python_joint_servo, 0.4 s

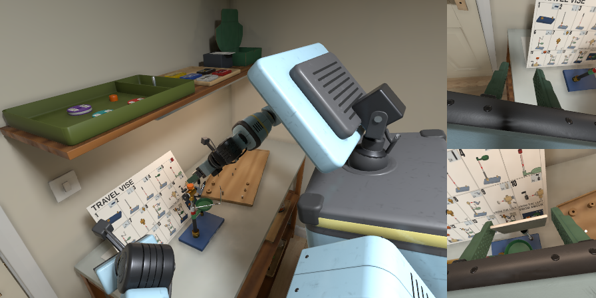R joints 121 30 -113 106 -127 64 90, 588 -124 235, 71 1 -70, 1 -100 0, 88. L joints 60 75 -29 131 -116 68 37, 478 324 319, 76 -20 -61, -26 -97 0, 40. Torso joints 494. Base. Camera 86 508 782, 45 -75 -48, -87 -49 -4
right.servo_j([2.117, 0.522, -1.981, 1.846, -2.211, 1.116, 1.563])
right.gripper.move(0.088)
left.servo_j([1.049, 1.310, -0.511, 2.284, -2.022, 1.180, 0.638])
left.gripper.move(0.040)
torso.move(0.494)
base.move(0.000, 0.000, 0.000)

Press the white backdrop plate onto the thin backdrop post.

right.servo_j([2.175, 0.558, -1.947, 1.954, -2.166, 1.189, 1.580])
left.servo_j([1.046, 1.310, -0.511, 2.284, -2.023, 1.179, 0.638])
